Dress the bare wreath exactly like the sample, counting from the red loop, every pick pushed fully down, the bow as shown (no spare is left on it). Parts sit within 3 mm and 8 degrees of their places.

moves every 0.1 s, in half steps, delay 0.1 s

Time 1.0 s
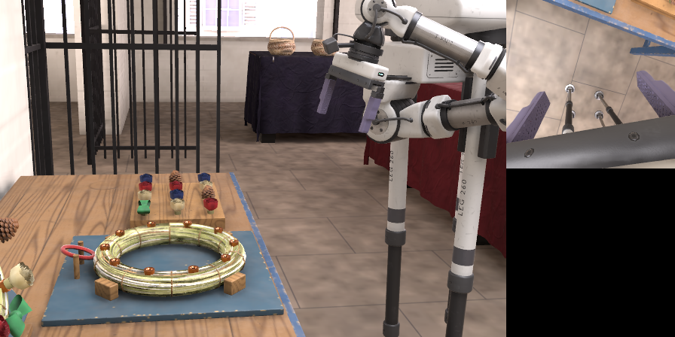C514 R547551556476597502437483576110e640536537

hold
B496503500
B486511500
B473520500
B463527501
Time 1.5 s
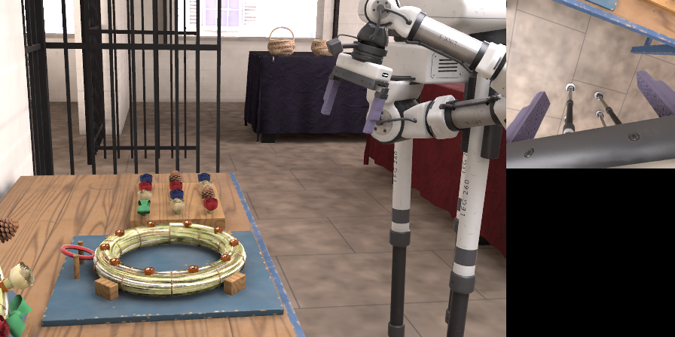C514 R553552555476597502437483576110e646536536

B461529501
B466525500
B478517500
B491507500
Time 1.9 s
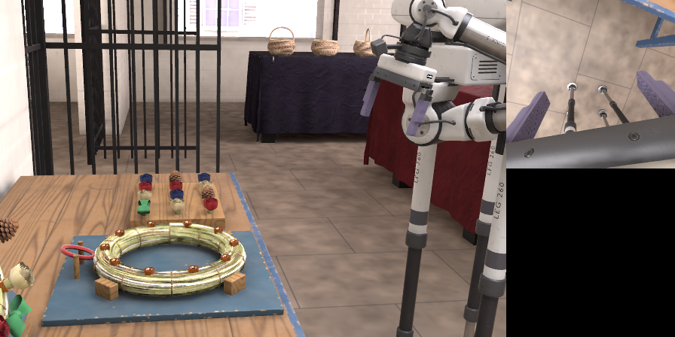C514 R571551551475597502437482576110e661536532

hold
hold
hold
hold
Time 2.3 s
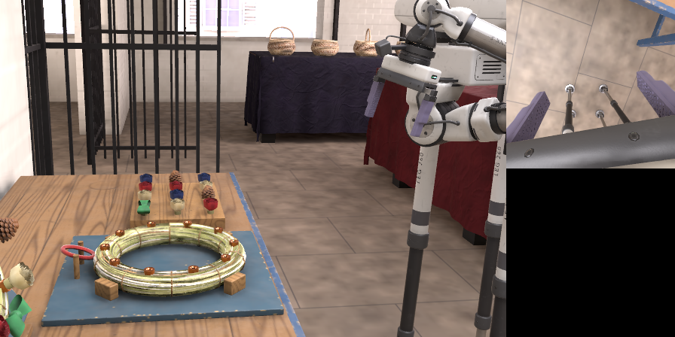C514 R571551551476597502437483576110e664536532

hold
hold
R498500499
R495502496
R486506491497500501500e485502489
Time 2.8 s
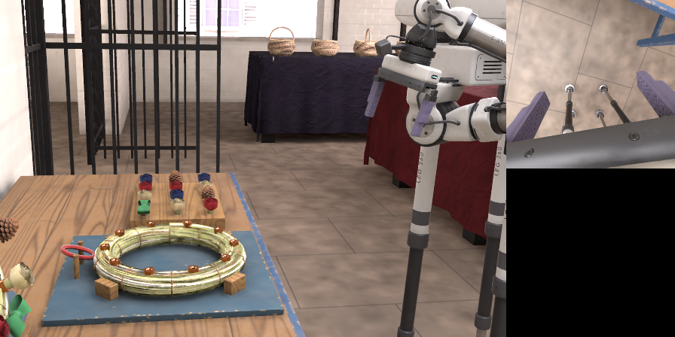C514 R571552550476597502437483576110e664535531

R474510488494500500500e474506475
R463514484493500502500e461504471
R452516481491500503500e452508464
R441518480489502503500e442508459
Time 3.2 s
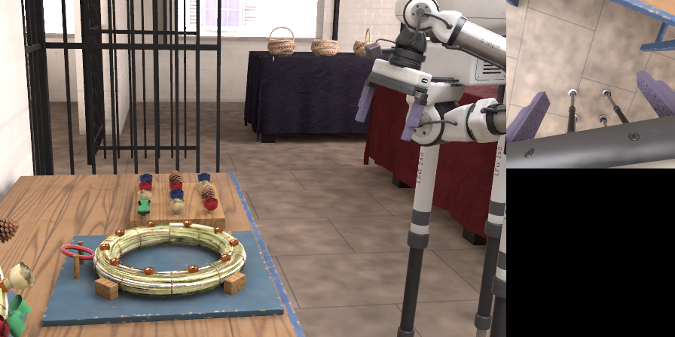C514 R563554547475597497437486577110e656537525

R431522481488502505500e428510457
R419526483486502506500e424512455
R411528489483502507500e413512456
R403528497482504509500e399512460
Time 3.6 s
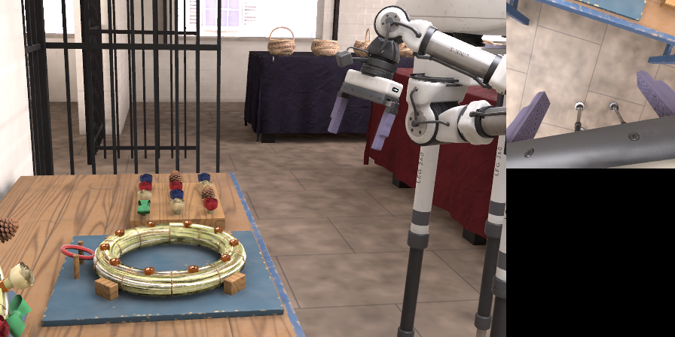C514 R547560543471595488439492579110e639539516

R394528505482506511500e392514464
R388530516481506515500e385518471
R384530529480508517500e379516479
R385528542482510517500e376516489
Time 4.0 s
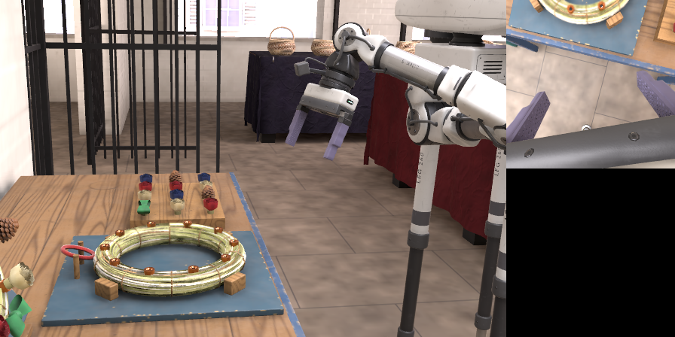C514 R523566546462590476443498582110e614542509

R387526553483510520500e377516498
R392524565483512522500e376518508
R399522576483514522500e380516515
R408522582487516523500e390518523
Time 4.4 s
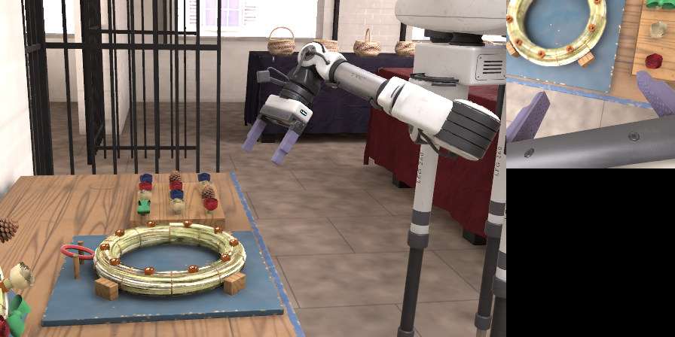C514 R500572559448580469451501587110e588545510

R418518590489516524500e397516529
R428514591491516522500e406514532
R439512590492516520500e413510538
R451510585494514519500e427510534
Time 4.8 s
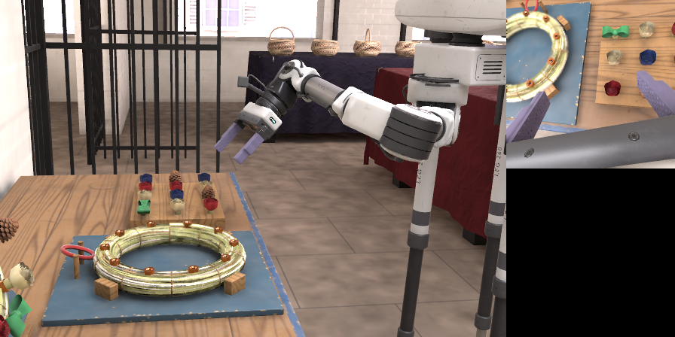C514 R485575575435570470460501591110e572548515

R463508579495514517500e437512533
R471506568495512515500
R478506556498510514500
R487504542499508510500
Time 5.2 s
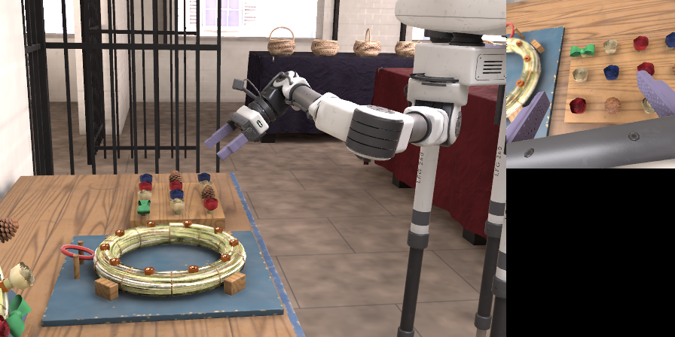C514 R478577591424560474468501595110e557549522

R492502525
R496500511499502502500
hold
R500500500500502500500
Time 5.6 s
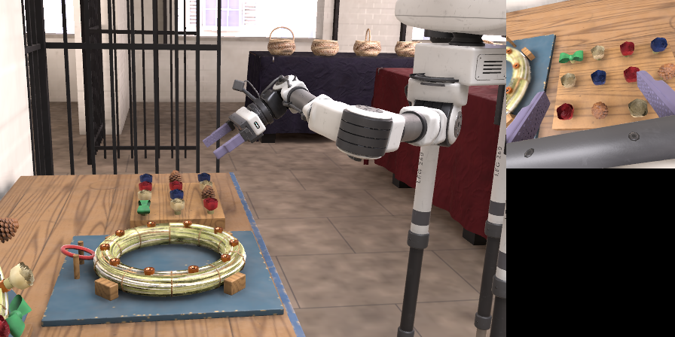C514 R476577596422557476471500596110e553550525

hold
R501502498500500500478
R504512501500498500500
R508526502500496500460
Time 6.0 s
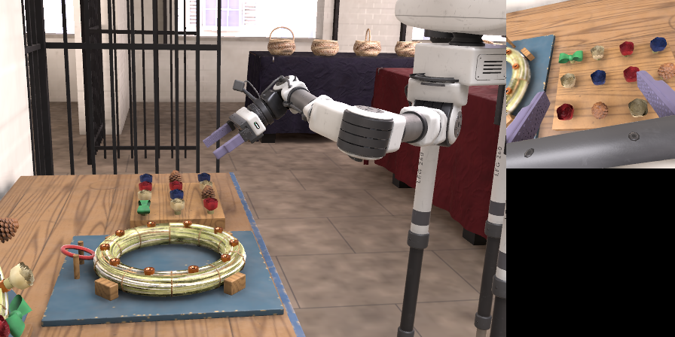C514 R476578596421557476471500596108e553550525

R510548503500494500460
R510570501500490500466
R506568500500490500500
R498550499
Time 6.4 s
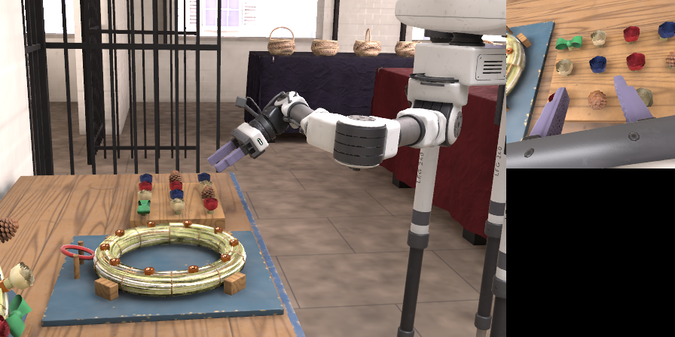C514 R478591596423557471465500594052e550556527

R497528497500498500500
hold
R500502500
hold
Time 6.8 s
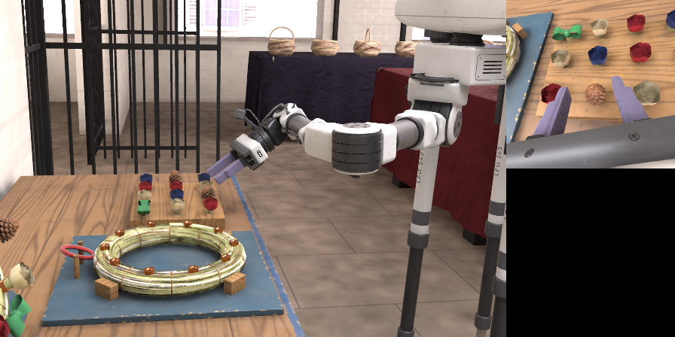C514 R478594596423557471464500593052e550558527

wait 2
R494512498
R490524497
R485540495
R481550494
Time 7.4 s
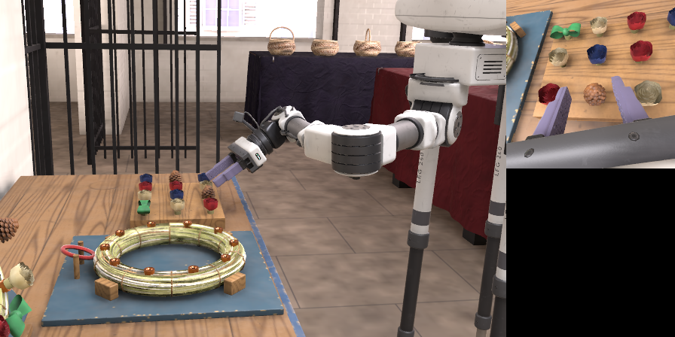C514 R477597595423557471464500593052e550559527

R483544495
R489530495
R494516498
hold
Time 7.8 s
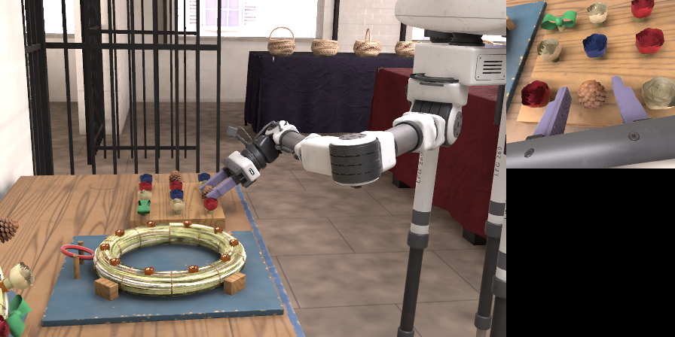C514 R473606594423557471464500593052e550564528

hold
R500500500500500500477
hold
hold
hold
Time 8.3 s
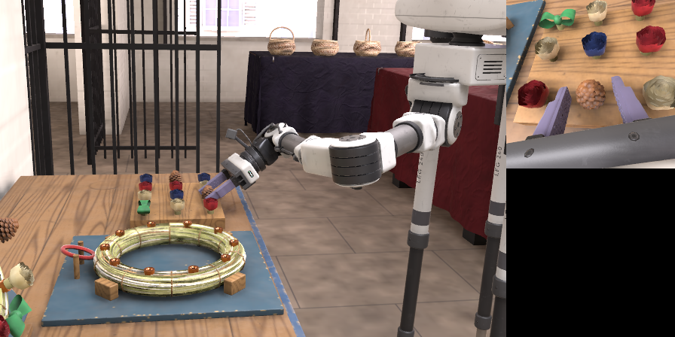C514 R473606594423557471464500593039e550564528

hold
R501500498500498500495
hold
hold
